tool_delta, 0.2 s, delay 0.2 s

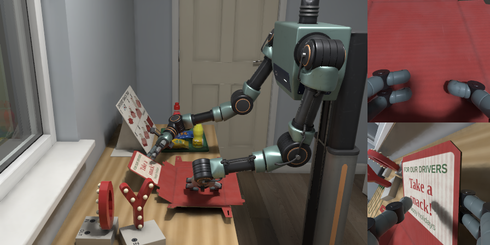R -135 643 1406, -46 39 -80, -44 67 59, 44, tips 0 -31 145, 12 30 146, -12 30 147. L 88 723 1292, 8 69 72, 99 2 -13, 43, tips 0 31 129, 12 -30 130, -12 -28 129. Base. Camera 1485, 0 32 95, 100 -1 0

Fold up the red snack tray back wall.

R498478484506493480497t500500500i500495499m500500500 L493504505498500498507t500500501i500500500m500487508 B500500500
